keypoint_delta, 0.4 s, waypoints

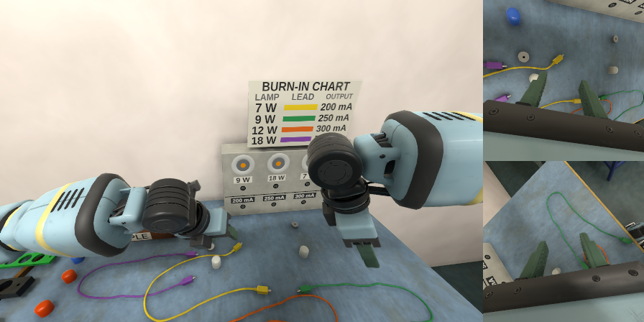R 246 291 216, 51 86 -7, -34 12 -93, 53. L -48 367 298, 37 84 39, 93 -33 -17, 53. Base. Head 0 26. Camera 489, 0 44 90, 100 0 0

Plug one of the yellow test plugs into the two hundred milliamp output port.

R513548501507494503534479495 L512555530502502483533463546 B500500500
